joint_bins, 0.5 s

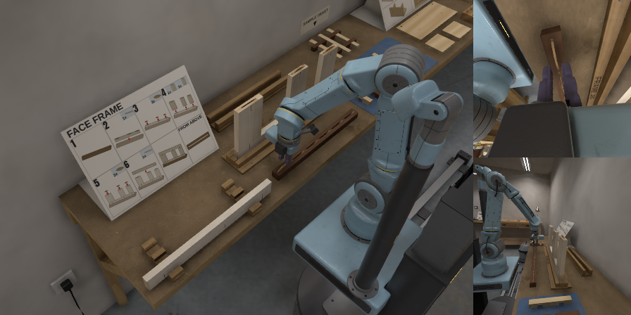R joints 2 2 24 139 -13 46 -79, 328 106 69, 0 0 -100, 100 1 0, 14. Torso joints 390. Base. Camera -240 849 1158, 47 -44 -76, -69 -73 0

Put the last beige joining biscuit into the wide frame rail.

125 142 127 135 124 106 145 50 128 128 128 128
